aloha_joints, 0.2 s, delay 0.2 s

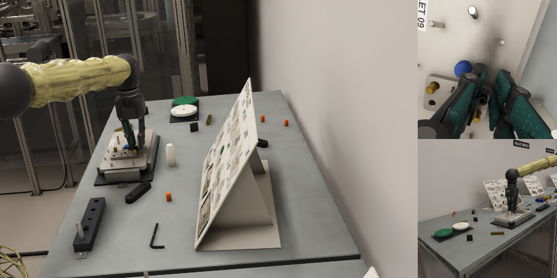R joints 120 65 54 116 -83 -77 -13, 648 -372 73, 1 0 -100, 86 -51 1, 16. Torso joints 613. Base. Camera 227 -1653 672, 42 80 -42, 86 -50 -8
[2.094, 1.139, 0.942, 2.018, -1.448, -1.347, -0.230, 0.14, 0.613, 0.000, 0.000, 0.000]

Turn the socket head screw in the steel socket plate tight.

[2.093, 1.141, 0.945, 2.024, -1.449, -1.348, -0.322, 0.14, 0.613, 0.000, 0.000, 0.000]
